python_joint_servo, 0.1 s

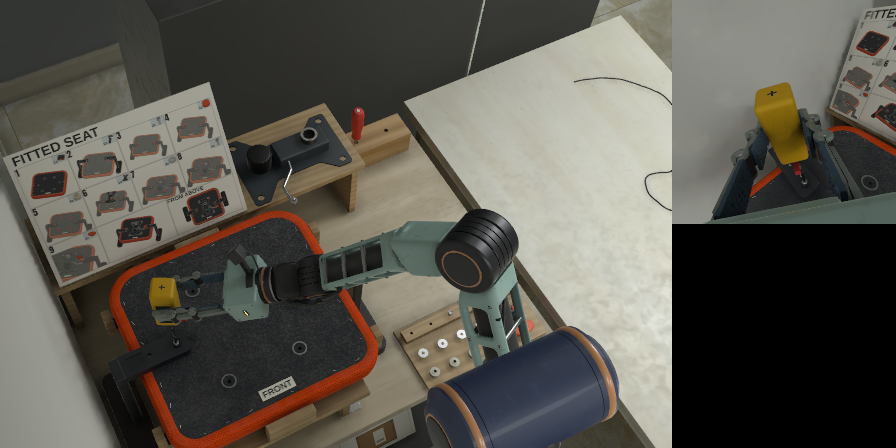R joints -2 24 26 122 127 36 23, 517 396 424, 45 82 -35, 88 -48 -1, 41. Torso joints 409. Base. Camera -265 526 1865, 46 -27 -84, -47 -88 3
arm.servo_j([-0.032, 0.422, 0.458, 2.129, 2.214, 0.632, 0.396])
arm.gripper.move(0.041)
torso.move(0.409)
base.move(0.000, 0.000, 0.000)

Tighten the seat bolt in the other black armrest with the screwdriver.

arm.servo_j([-0.038, 0.438, 0.454, 2.126, 2.218, 0.621, 0.387])
arm.gripper.move(0.028)
